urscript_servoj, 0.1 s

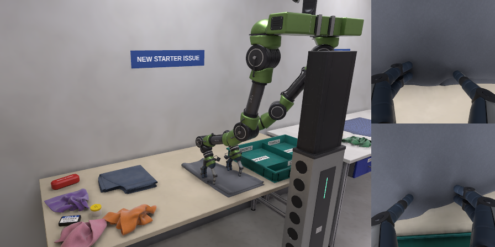R joints -39 26 36 24 -94 34, 385 82 20, 0 0 -100, 100 0 0, 80, tips 0 -49 146, 12 48 147, -12 48 147. L joints 10 5 67 -7 -110 -10, 386 287 20, 1 0 -100, -100 0 -1, 80, tips 0 49 146, 12 -48 146, -12 -48 146. Torso joints 840. Base. Camera -835 1186 815, 82 -49 -28, -51 -86 0
servoj([-0.6803, 0.4513, 0.6227, 0.4147, -1.6413, 0.5874]) # right
rq_move(94) # right
set_thumb([0.000, -0.049, 0.146]) # right
set_index([0.012, 0.048, 0.147]) # right
set_middle([-0.012, 0.048, 0.147]) # right
servoj([0.1737, 0.0792, 1.1635, -0.1158, -1.9235, -0.1730]) # left
rq_move(94) # left
set_thumb([0.000, 0.049, 0.146]) # left
set_index([0.012, -0.048, 0.146]) # left
set_middle([-0.012, -0.048, 0.146]) # left
set_torso([0.840])
set_base([0.000, 0.000, 0.0000])

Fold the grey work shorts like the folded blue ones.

servoj([-0.6797, 0.4605, 0.6021, 0.4139, -1.6318, 0.5832]) # right
servoj([0.1746, 0.0840, 1.1519, -0.1151, -1.9177, -0.1734]) # left
set_middle([-0.012, -0.047, 0.146]) # left
set_base([0.000, 0.000, -0.0003])
